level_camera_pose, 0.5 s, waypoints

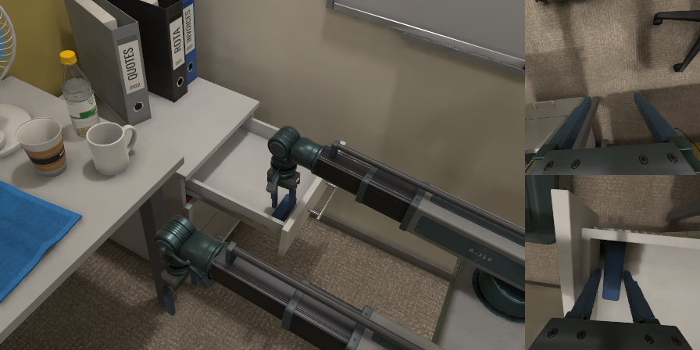R 129 950 795, 9 99 -5, -87 10 48, 41. L -119 951 509, 0 100 1, -51 1 -86, 80. Camera 1476, 5 72 69, 100 -7 0
R532737449509599495413510548041 L470738377500600501449501414080

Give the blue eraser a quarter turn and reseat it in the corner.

R532740449 L470740377
